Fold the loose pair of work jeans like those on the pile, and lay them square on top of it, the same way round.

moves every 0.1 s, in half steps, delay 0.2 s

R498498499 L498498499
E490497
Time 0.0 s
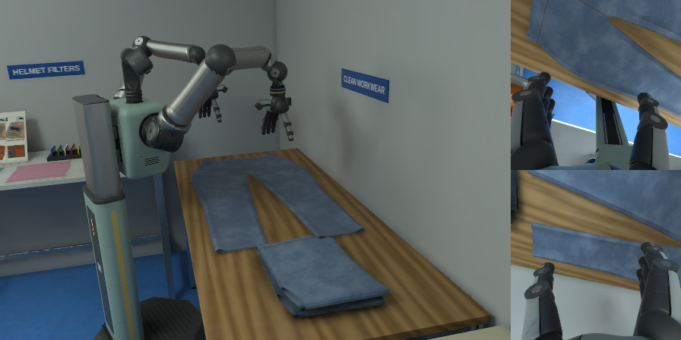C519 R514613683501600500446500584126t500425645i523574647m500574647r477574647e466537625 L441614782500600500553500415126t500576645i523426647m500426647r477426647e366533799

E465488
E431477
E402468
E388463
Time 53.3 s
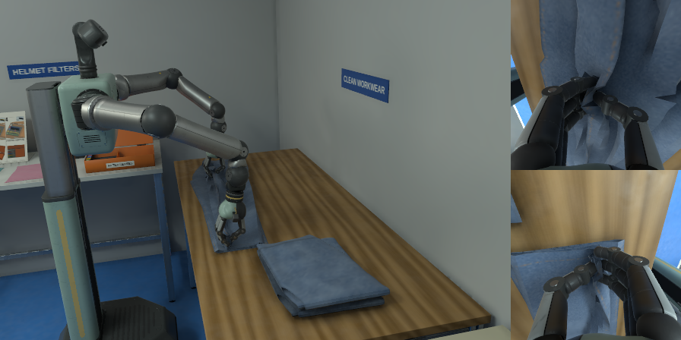C519 R465684606483598497404483479000t500495640i523506643m500513646r477505643e421574581 L438684778483599496596517521000t500504640i523494643m500487645r477494643e394572809

Rr500497499 Li500503499m500511496r500503499
Ri500496499m500487496 Lt500490495i500503499m500512496r500504499
Rr500497500 Lt500489494i500504499m500513496
Rt500511494
Rm500486495r500497499
Rt500512494i500496499r500497499 Lm500514495r500504499
Rm500485495
Lt500488494
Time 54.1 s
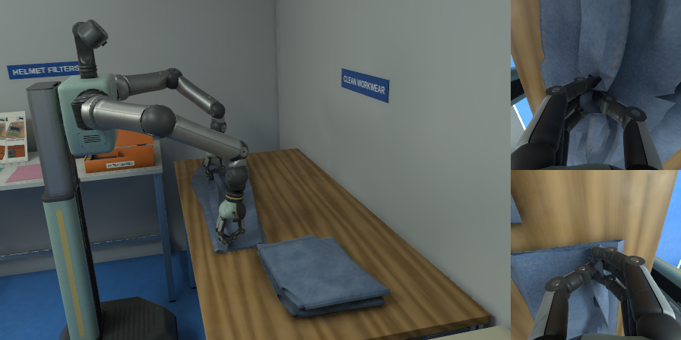C519 R465684606483598497404483479000t500496641i523502643m500513646r477502643e421574581 L438684778483599496596517521000t500504641i523497643m500487646r477496643e394572809

Rt500513493r500497499
Ri500498499
Rm500484494r500497499 Li500503499
Lm500515495
Rt500513493 L496498501
Lt500488493r500504498
hold
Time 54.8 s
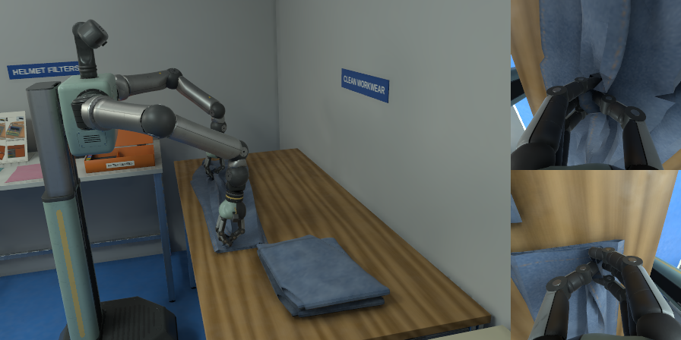C519 R465684606483598497404483479000t500496641i523499642m500513647r477500643e421574581 L438684778483599496596517521000t500504641i523499643m500487647r477497644e394571809

Lt500487493
R496496499i500498499m500483494
R496492499499500494500 L496492501501498494500
R494486499501500486500 L492482500503498486500
R492478498505500476500t500513492i500499500r500497499 L488474500505500476500
R490474498506500471500 L484470499506500471500
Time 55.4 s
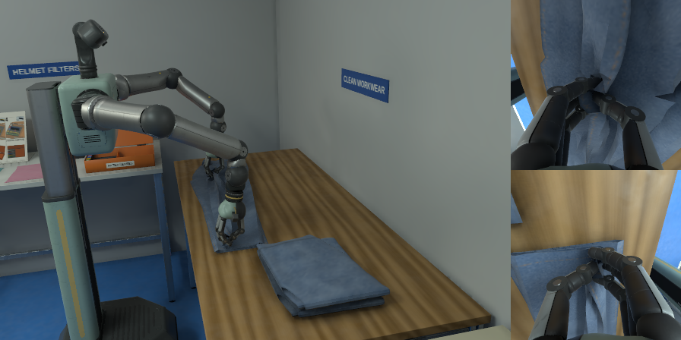C519 R465684605484599496404484479000t500497642i523498642m500513647r477500643e420574580 L438683778485599497596516521000t500503641i523499643m500486647r477497643e393571810

R488476498506500469500t500514492 L480470498506500471500
R490480498506500469500 L482474498506500469500
R490484498506500469500 L482482500506500469500
R490488498506500469500 L482488500506500469500r500504499e464498525
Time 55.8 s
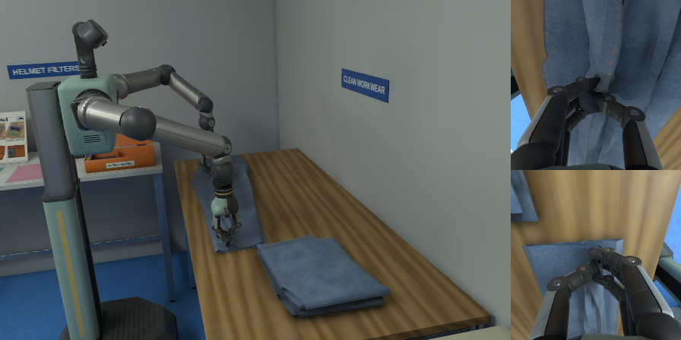C519 R464679605507600501403507479000t500497642i523498642m500513648r477499643e403573565 L435677778507600502597493522000t500503641i523499642m500486647r477497643e381567820

R488494498508500471500i500499500m500482493 L478494498506500471500
R486498497508500471500 L476498495504500470500i500502500e462522527
R484502497506500471500 L476502497504500470500m500516494r500504498e457536530
R486502497506500471500 L474502499506500473500e460536525
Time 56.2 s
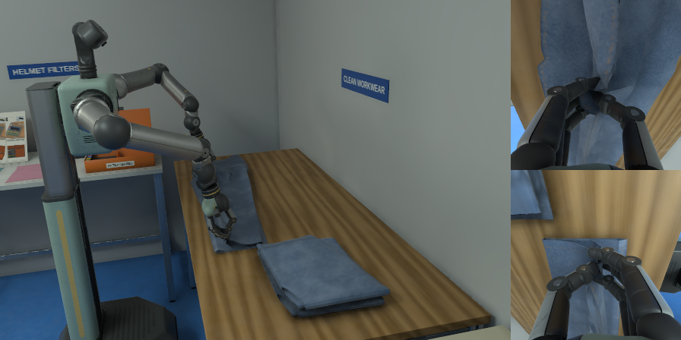C519 R463677604527596505406527479000t500497642i523498642m500513648r477499643e391576558 L432675778527596506594472521000t500503641i523499642m500486647r477497644e375567825

R486502497506500471500 L474504499506500473500t500487493i500503499r500504498
R485502495506500471500 L473504494504500470500e449540522
R483504494506498471500e441504488 L471506492504500470500e436552526
R484506497506498473500e457496491 L471508494506500473500t500486492e425556526
